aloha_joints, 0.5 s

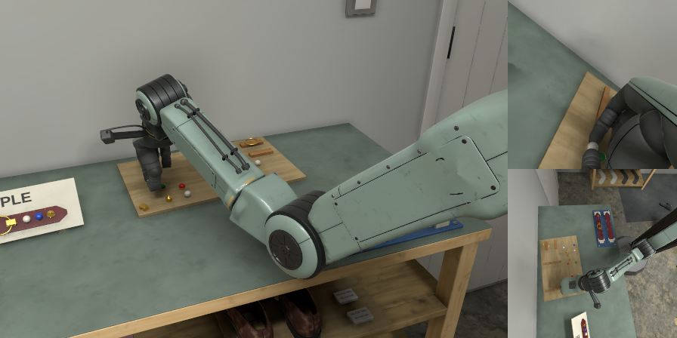R joints -6 38 77 -15 -81 23, 806 36 879, 0 0 -100, 94 -34 0, 1, tips 22 40 129, 25 68 130, 8 52 83, -13 49 74. Torso joints 577. Base. Camera -10 431 1393, 68 -56 -48, -64 -77 -1
[-0.097, 0.667, 1.350, -0.262, -1.421, 0.400, 0.01, 0.022, 0.040, 0.129, 0.025, 0.068, 0.130, 0.008, 0.052, 0.083, -0.013, 0.049, 0.074, 0.577, 0.000, 0.000, 0.000]

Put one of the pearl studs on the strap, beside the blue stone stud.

[0.037, 0.500, 1.717, -0.181, -1.595, 0.243, 0.00, 0.022, 0.042, 0.128, 0.025, 0.066, 0.130, 0.008, 0.052, 0.084, -0.013, 0.049, 0.075, 0.577, 0.000, 0.000, 0.000]
